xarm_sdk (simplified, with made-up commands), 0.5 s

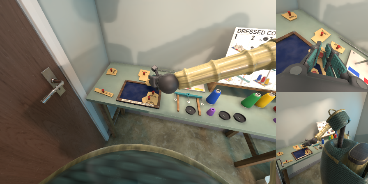R 661 0 899, 76 29 -58, 35 -93 0, 15. Camera 127 10 1360, 66 10 -74, 15 -99 0
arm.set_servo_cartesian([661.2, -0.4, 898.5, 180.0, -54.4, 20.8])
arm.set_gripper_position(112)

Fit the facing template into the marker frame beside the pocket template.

arm.set_servo_cartesian([654.3, -8.0, 864.8, 180.2, -53.9, 23.6])
arm.set_gripper_position(57)
